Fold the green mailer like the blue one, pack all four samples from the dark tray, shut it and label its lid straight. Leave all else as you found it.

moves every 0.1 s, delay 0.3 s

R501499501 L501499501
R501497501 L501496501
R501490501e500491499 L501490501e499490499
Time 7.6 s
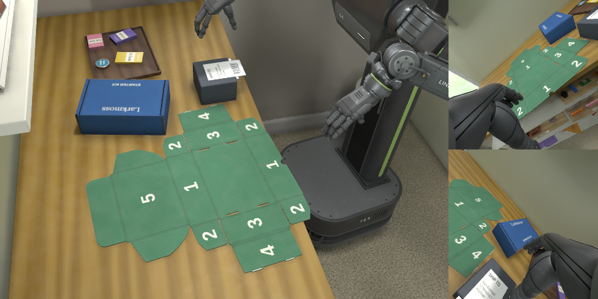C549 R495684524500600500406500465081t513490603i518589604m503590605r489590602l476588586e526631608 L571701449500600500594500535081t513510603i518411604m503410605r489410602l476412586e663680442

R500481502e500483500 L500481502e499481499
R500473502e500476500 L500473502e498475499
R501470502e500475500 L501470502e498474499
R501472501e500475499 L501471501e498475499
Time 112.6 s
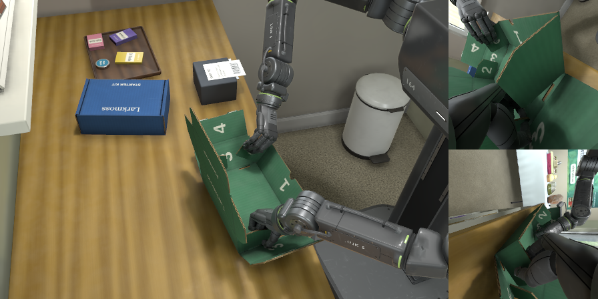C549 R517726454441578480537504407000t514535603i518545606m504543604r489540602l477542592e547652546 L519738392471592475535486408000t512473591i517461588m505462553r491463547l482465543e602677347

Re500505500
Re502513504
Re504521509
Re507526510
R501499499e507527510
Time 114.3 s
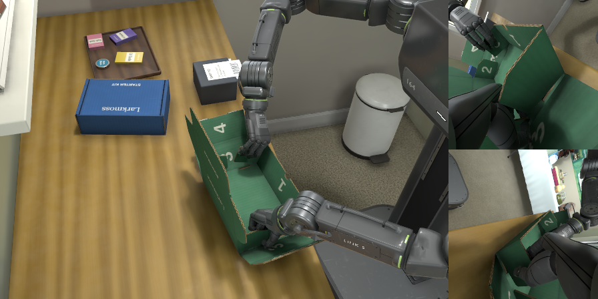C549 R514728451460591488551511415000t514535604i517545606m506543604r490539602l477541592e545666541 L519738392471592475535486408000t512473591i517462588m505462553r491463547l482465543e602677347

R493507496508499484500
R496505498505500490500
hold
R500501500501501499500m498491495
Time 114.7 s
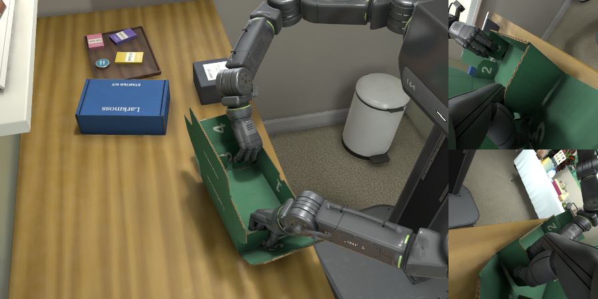C549 R512730449481598496561508421000t514534604i517545606m506543604r490539602l477541592e540668529 L519738392471592475535486408000t512473591i517462587m505462553r491463547l482465543e602677347

hold
hold
Rt502532481m500493496r501495497 L501503501498501505500
L501504501495502509500
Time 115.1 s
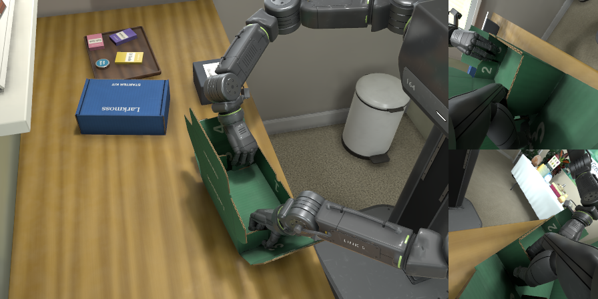C549 R511731448491600499562505422000t514534604i517545606m506542604r490539602l477541592e539669524 L519738392471592475535486408000t512473591i517462587m505462553r491463547l482465543e602677347

L501505501494503512500
L501504502493504513500
L501504503493505513500
Rt501525487i499483492r501496498 L501504503494504512500
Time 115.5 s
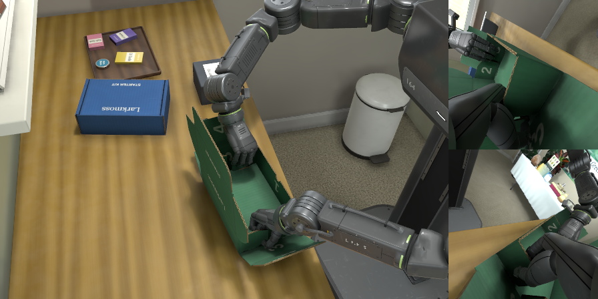C549 R511731448491600500561505421000t514534604i517545606m505542604r489538601l477541592e539669524 L519738392466590473535485408000t512473591i517461587m505462553r491463547l482465543e603677346

Rt500509497i500494498m499498499r501499499 L501503502496503508500
R501499500500501501500t500499500i500501500m500501500r500501500 L501504502
R500499500500502501500t500499500i500501500l500502500
R500499500t500499500i500502500m501502500r500502500l500503500
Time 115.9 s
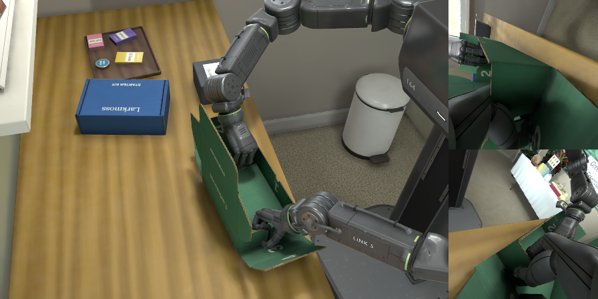C549 R511731448491600500561505421000t514534604i517545606m505542604r489538601l477541592e539669524 L519739392452582468534484407000t512474592i517462587m505462553r491463547l482465543e606679345

R500498500499502500500t500499500i500502500m501503500r500503500l500504500
R500498500499502500500t499495499i500507499m500506500r500507500l500506500e499496500
Rt499488500i500511500m499512501r499515501l500514500e500496501 Lt502477487
Rt499490500i500510500r500513501
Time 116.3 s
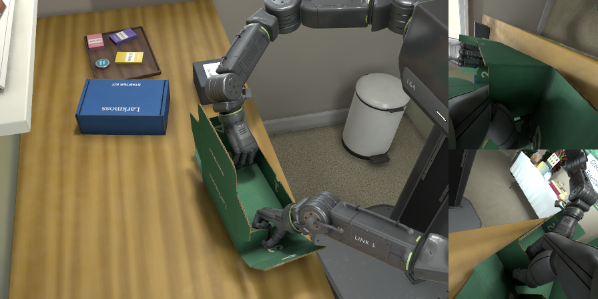C549 R511731448490600500560506420001t514531604i517547606m505544604r489540602l477542592e539669525 L519739393450580468533484407000t512474592i517462587m505462553r491463547l482465543e606679345

Ri500506500m499508501r501509500l500509500
R501499500t499498500m499503500r501506500l500506500
Rm499502500 L501504500
hold
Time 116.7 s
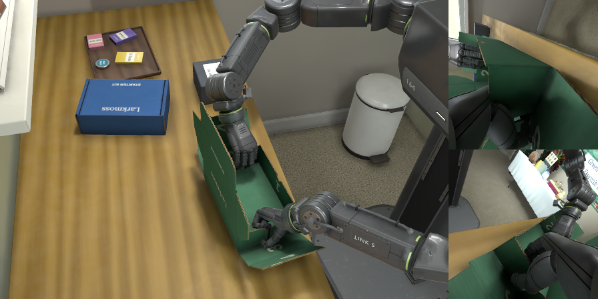C549 R511730448490600499559505419020t513523604i518556606m505554605r489552602l477554592e539668525 L519739393450580468533483407000t512473592i517462587m505462553r491463547l482465543e606679345

hold
R504489502500504500500t500498500i500503500m500503500r500503500l500503500
R506480505500507500500t500493500i500508500m500508500r500508500l500508500
R507474506500509500500
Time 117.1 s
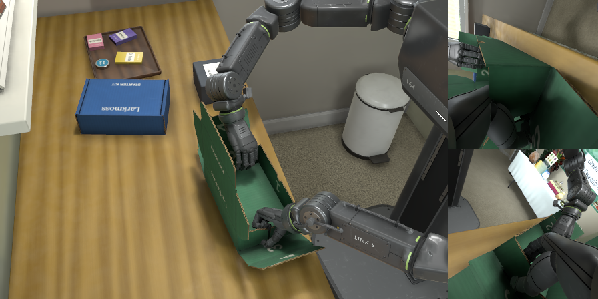C549 R511730448490600499559505419025t512521604i518558605m504558605r490558602l477559592e539668525 L519739393450580468533483407000t512473592i517462587m505462553r491463547l482465543e606679345

R506475506499510500500t500498500i500502500m500502500r500502500l500502499
R503477504499513499500t500495500i500504500m500504500r500504500l500504499
R500479503499517498500t500491500i500509500m500508500r500509500l500509499
R498481502499520497500t500485500i500515500m500515500r500514500l500512499
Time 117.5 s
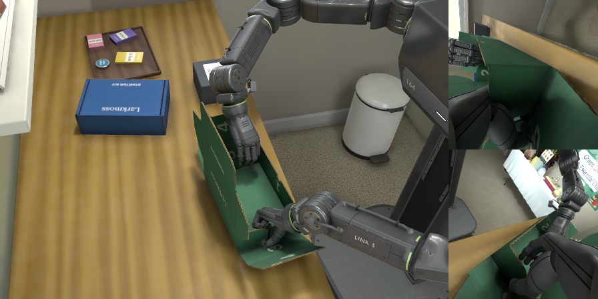C549 R512725450490600500553505415035t512516604i518564605m504564605r490564602l477566592e540665530 L519738393450580468533483407000t511473592i517462587m505462553r491463547l482465543e606679345

R498482501498522497500t500486500i500513500m500513500r500513500l500510499e504487512
R497483500498522497500
R496484500498522498500l500504499
R496486500499522498500
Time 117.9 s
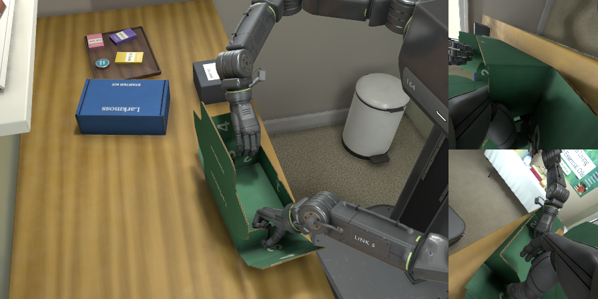C549 R513717451492600501535503406052t512508604i518572606m504572605r490573602l477575591e541661535 L519739393450580468533483407000t511473592i517462587m505462553r491463547l482465543e606679345

R495486501498522498500
R495486501498522497500
R495487501498522497500
R495487501498522497500
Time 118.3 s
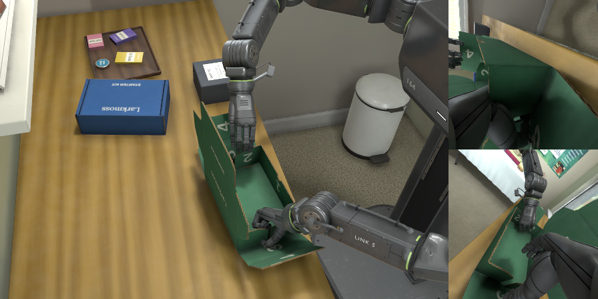C549 R511711451495600500507501400069t512498604i518580606m504580605r490580602l477580590e543656539 L519739393450580468533483407000t511473592i517462587m505462553r491463547l482465543e606679345

R494488502498522497500e503487504
R494488505497521498500e504489506
R493488508496521498500
R491487512495521498500
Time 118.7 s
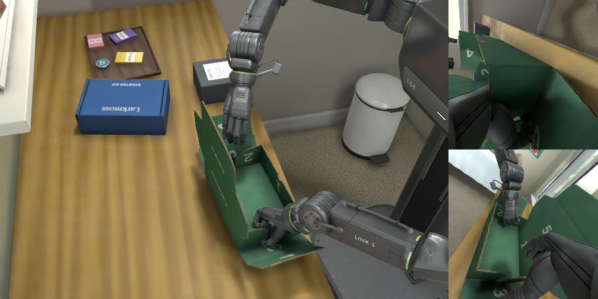C549 R509706451499600499479498402069t512498604i518580606m504580605r490580602l476581589e544653542 L519739393450580468533483407000t511473592i517462587m505462553r491463547l482465543e606679345

R489488516494522497500
R487489519494522497500
R487491520494521497500
R487493522495521498500
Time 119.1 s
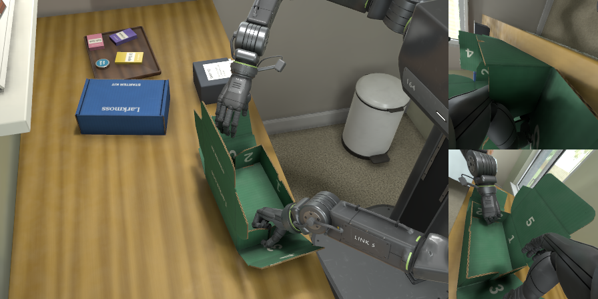C549 R506702454500600494454495412069t512498604i518580606m504580605r490580602l476581589e546650545 L519738393450580468533483407000t511473592i517462587m505462553r491463547l482465543e606679345

R487495523495521498500
R487497523493521498500
R487500524491520498500
R487504525490520498500 Li503513489
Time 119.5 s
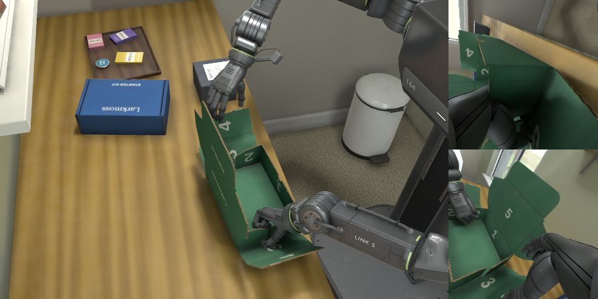C549 R502698461501599486431491428069t512498604i518580606m504580605r490580602l476581589e550650551 L519738393450580468533483407000t511473592i517462587m505462553r491463547l482465543e606679345

R487508525490519498500
R489520522489518498500e511510513
R490528517488516498500e507512509
R494524509491511499500
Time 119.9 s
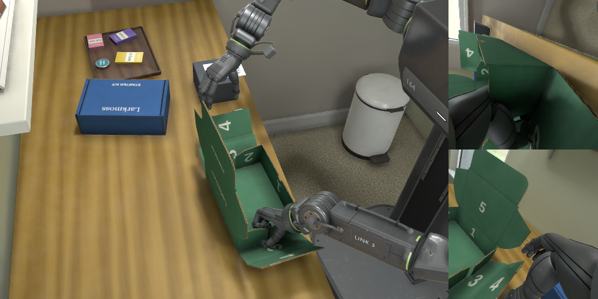C549 R497698470499597476415486450069t512498604i518580606m504580605r490580602l476581589e555652557 L519738393450580468533483407000t511473592i517462587m505462553r491463547l482465543e606679345

R498512504
hold
hold
hold
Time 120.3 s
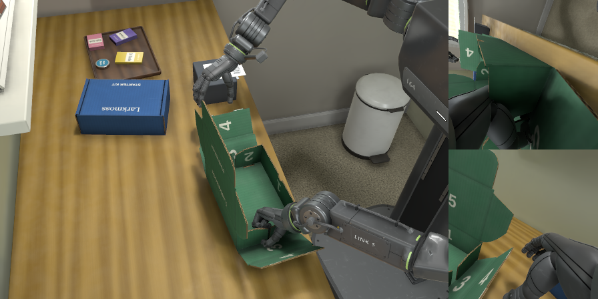C549 R493706476495593463406483470069t512498604i518580606m504580605r490580602l476581589e559656561 L519738393450580468533483407000t511473592i517462587m505462553r491463547l482465543e606679345

hold
hold
R500499499
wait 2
R501500499
hold
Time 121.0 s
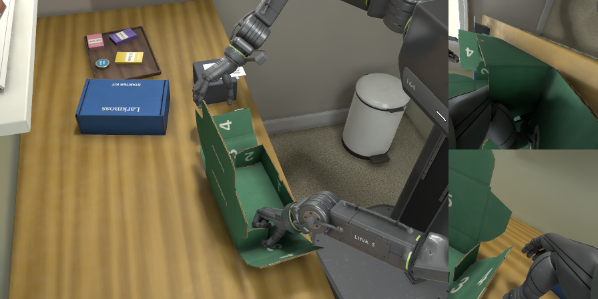C549 R493707476494592462406482471069t512498604i518580606m504580605r490580602l476581589e559657561 L519738393450580468533483407000t511473592i517462587m505462553r491463547l482465543e606679345

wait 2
Re500506500 Le501505501
Re501512500
Re501518501 Le501502500
Re502520500
Re503519501
